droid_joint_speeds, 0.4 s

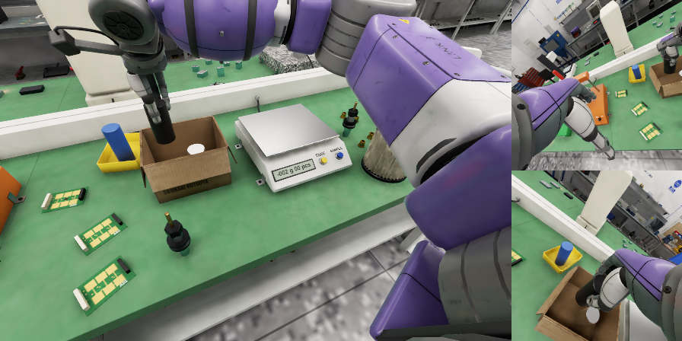R joints 138 43 -92 97 64 -85 73, 631 -194 923, 0 0 -100, 94 -34 0, 35, tips 15 23 124, 21 72 126, 3 73 126, -12 66 122. L joints 155 43 -72 113 89 -104 69, 470 121 1102, 0 0 -100, -100 0 0, 96, tips 15 12 123, 21 -106 124, 4 -106 125, -13 -107 122. Torso joints 269. Camera 186 -57 1155, 52 -50 -69, -69 -72 0

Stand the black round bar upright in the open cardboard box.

[-0.14, 0.03, -0.15, 0.08, -0.16, 0.17, 0.18, 0.79, 0.000, 0.000, 0.000, 0.000, 0.000, 0.000, 0.000, 0.000, 0.000, 0.000, 0.000, 0.000, 0.01, -0.01, 0.01, -0.01, 0.01, -0.01, -0.01, 0.00, 0.000, 0.000, 0.000, 0.000, 0.000, 0.000, 0.000, 0.000, 0.000, 0.000, 0.000, 0.000, -0.005]
